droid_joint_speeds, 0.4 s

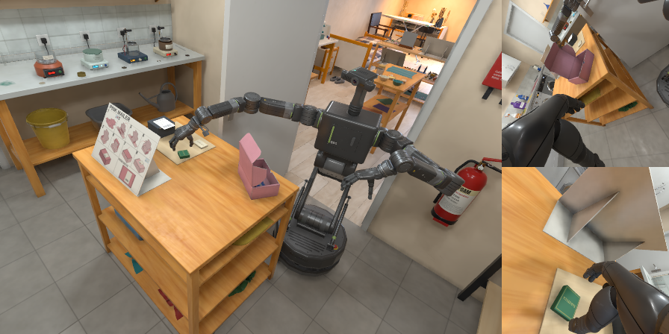R joints 109 73 -109 52 72 -56 17, 483 -759 925, -15 -21 -97, 80 -60 0, 79, tips 15 -1 124, 24 93 125, 6 94 125, -10 40 66, -21 39 60. L joints 91 55 -64 113 105 -72 -35, 440 141 1022, 26 -2 -97, -1 100 -2, 96, tips 15 12 123, 21 -105 124, 4 -106 125, -12 -107 122, -28 -103 103. Torso joints 231. Base. Camera 1514 59 1807, -74 -29 -60, -44 89 11

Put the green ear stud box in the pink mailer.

[-0.23, 0.03, -0.02, 0.04, 0.00, 0.20, 0.16, 0.18, 0.000, 0.000, 0.000, 0.000, 0.000, 0.000, 0.000, 0.000, 0.000, 0.000, 0.000, 0.000, 0.000, 0.000, 0.000, 0.00, 0.00, 0.00, 0.00, 0.00, 0.00, 0.00, 0.00, 0.000, 0.000, 0.000, 0.000, 0.000, 0.000, 0.000, 0.000, 0.000, 0.000, 0.000, 0.000, 0.000, 0.000, 0.000, 0.000, 0.000, 0.000, 0.000]
